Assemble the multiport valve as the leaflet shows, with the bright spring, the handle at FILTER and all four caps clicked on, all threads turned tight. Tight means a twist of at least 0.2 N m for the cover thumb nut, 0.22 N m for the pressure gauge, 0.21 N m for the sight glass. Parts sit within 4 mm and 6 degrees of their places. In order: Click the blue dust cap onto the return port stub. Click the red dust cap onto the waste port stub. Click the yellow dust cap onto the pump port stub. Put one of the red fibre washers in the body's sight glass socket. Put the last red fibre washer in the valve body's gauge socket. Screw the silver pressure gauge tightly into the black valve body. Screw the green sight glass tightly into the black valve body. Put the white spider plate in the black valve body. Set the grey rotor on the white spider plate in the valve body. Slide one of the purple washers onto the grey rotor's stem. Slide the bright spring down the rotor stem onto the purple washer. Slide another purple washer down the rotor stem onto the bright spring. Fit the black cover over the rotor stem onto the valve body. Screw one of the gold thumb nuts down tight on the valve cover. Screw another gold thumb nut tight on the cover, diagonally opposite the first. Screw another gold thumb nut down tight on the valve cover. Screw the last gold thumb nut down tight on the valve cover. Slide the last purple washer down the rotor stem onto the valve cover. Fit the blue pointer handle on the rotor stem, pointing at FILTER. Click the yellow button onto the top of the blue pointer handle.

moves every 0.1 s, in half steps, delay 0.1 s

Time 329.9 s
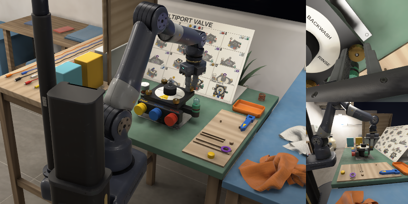C528 R548686630500600500587500549026e503591571

R499500498500612500500
R499500498500610500500
R499500498498610501500
R499500498498610501500
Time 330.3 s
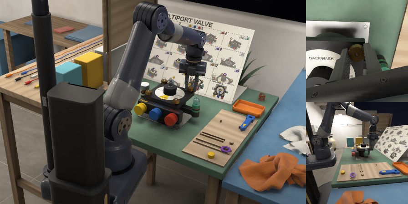C528 R548686630500600500595500468026e502591571

R499500498500614500500
R499500498500612500500
R499500498500612500500
R499500498500612500500
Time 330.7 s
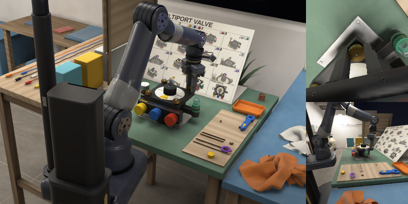C528 R548686630500600500539500408026e503591571

R499500498500612500500
R499500498500610500500
R499500498500612500500
R499500498500612500500
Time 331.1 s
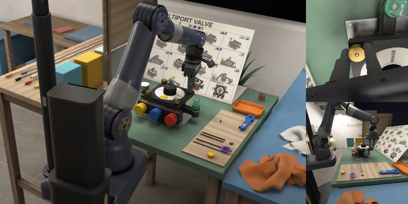C528 R548686630500600500457500410026e502591571

R499500498500612500500
R499500498500612500500
R499500498500614500500
R499500498500610500500
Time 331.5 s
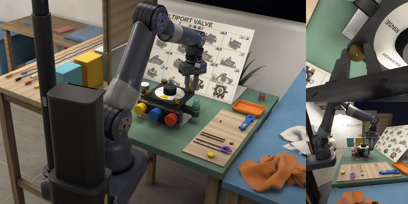C528 R548686631500600500404500473026e502591571

R499500498500598500500
R499500498500580500500
R499500498501546502500
R499500498501516502500
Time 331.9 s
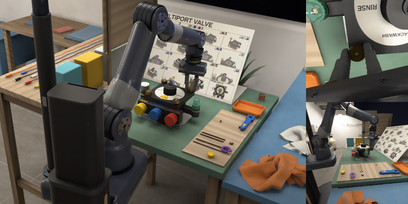C528 R548687631500600500407500538026e502591571

hold
R499500498500500500500
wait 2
R499502498500500500510
R499502498500500500507
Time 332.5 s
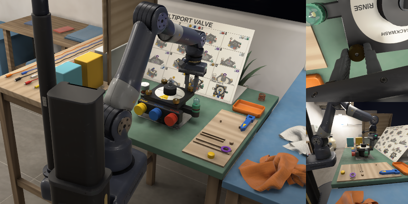C528 R548687631500600500408500540026e503591571

hold
hold
R499498498500492500500
R499496498500454500500
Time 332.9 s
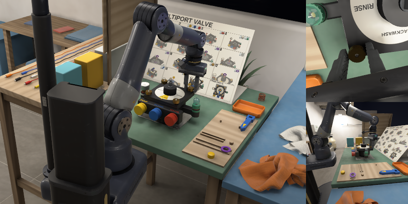C528 R548687630500600500408500540033e503591571

R500496500500412500500
R500498500500392500500
R499498498500390500500
R499498498501386502500
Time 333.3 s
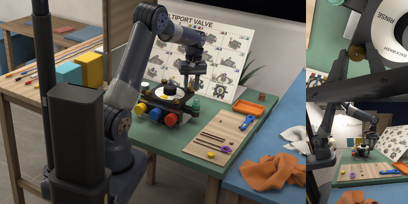C528 R548687631500600500403500476033e503591571

R499498498501388502500
R499500498500388500500
R499500498500388500500
R499500498500386500500
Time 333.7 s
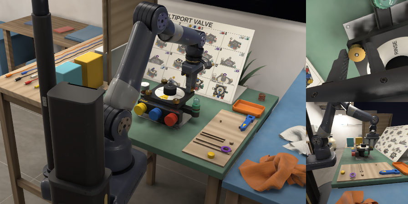C528 R548687630500600500454500411033e503591571

R501498497500390500500
R499498498500388500500
R500498500500388500500
R500500500500388500500
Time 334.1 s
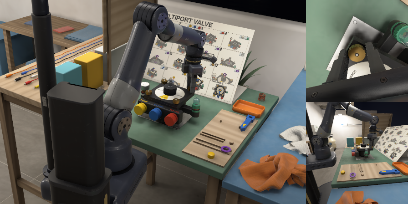C528 R548686630500600500536500407033e503591571

R499500498501388502500
R499500498501388502500
R499498498500388500500
R499498498500388500500
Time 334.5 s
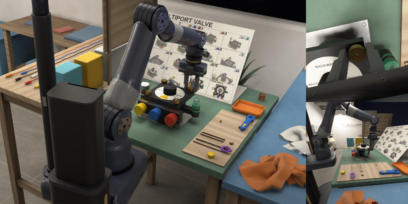C528 R548687631499600500594500465033e503591571

R499498498500388500500
R501500497502388499500
R499500498502388499500
R499498498500386500500
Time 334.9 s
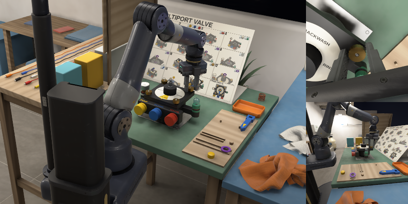C528 R548687630500600500589500546033e503591571

R500498500500388500500
R500500500500390500500
R499500498500388500500
R499498498500386500500
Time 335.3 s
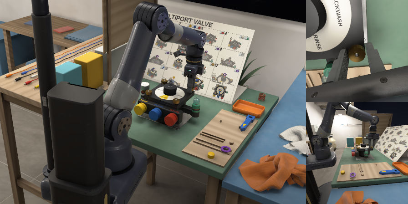C528 R548687631500600500524500597033e503591571

R499498498500390500500
R499498498502402499500
R499498498502420499467
R499498498500454500500
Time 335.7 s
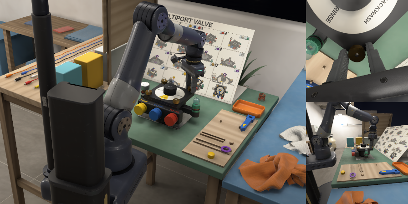C528 R548686630500600500449500586033e502591571

hold
R500500500
R500500500500508500500
R500500500500546500500
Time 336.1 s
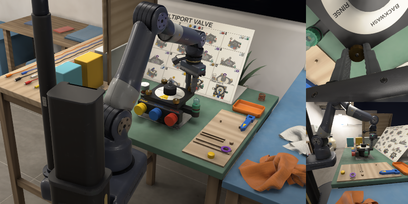C528 R548686630500600500439500579024e502591571

R500500500500590500500
R500500500500608500500
R500500500500612500500
R502500499500612500500
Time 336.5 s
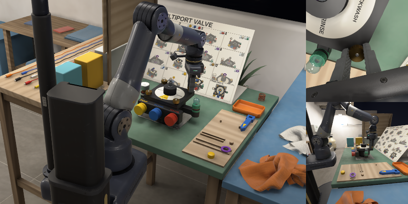C528 R548686630500600500499500600024e503591571

R501500497500612500500
R501500497500612500500
R501500497500610500500
R499500498500612500500
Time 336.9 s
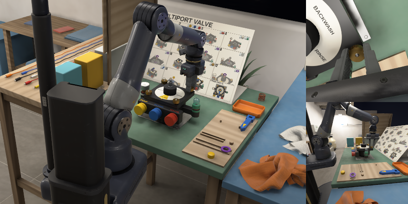C528 R548686631500600500574500567024e503591571

R499500498500612500500
R499500498500612500500
R499500498500612500500
R499500498500614500500
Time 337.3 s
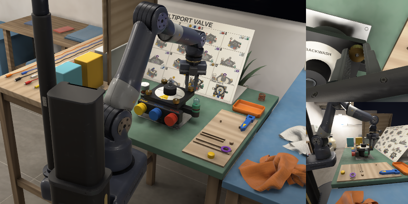C528 R548687631500600500599500489024e502591571

R499500496500614500500
R499500496500610500500
R499500496500612500500
R499500498500614500500
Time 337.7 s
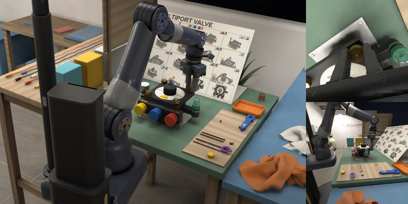C528 R549687631500600500558500418024e502591571

R497500499500614500500
R497500499500612500500
R497500499501612502500
R497500499500612500500
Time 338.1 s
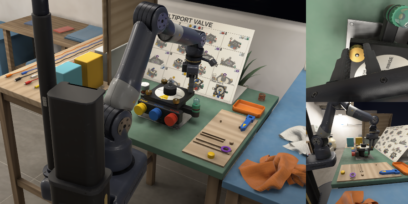C528 R549687630500600500476500403024e503591571

R497500499500612500500
R497500499500612500500
R497500499500612500500
R498500501500612500500
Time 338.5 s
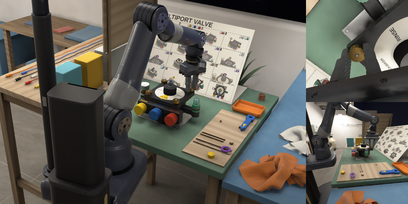C528 R549687630500600500412500453024e503591571

R498500501500610500500
R498500501500596500500
R500500500500582500500
R500500500500548500500
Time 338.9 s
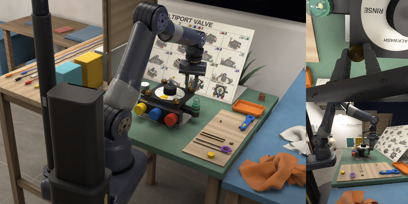C528 R548687630500600500404500528024e503591571

hold
hold
hold
R500500500500500500510
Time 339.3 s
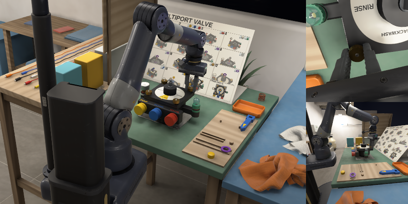C528 R548687630500600500409500540024e503591571

R500500500500500500509
hold
hold
R499498498500474500500
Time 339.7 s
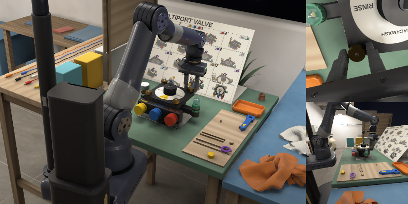C528 R548687631500600500409500541033e503591571

R499498498500430500500
R499498498500400500500
R499500498500388500500
R499500498501388502500
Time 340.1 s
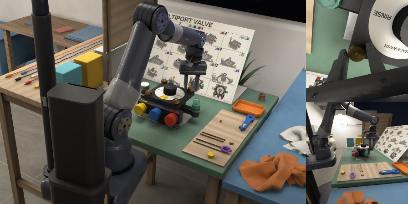C528 R548687630500600499401500486033e503591571

R499498498501388502500
R500498500502388499500
R499500498502388499500
R499500498500388500500
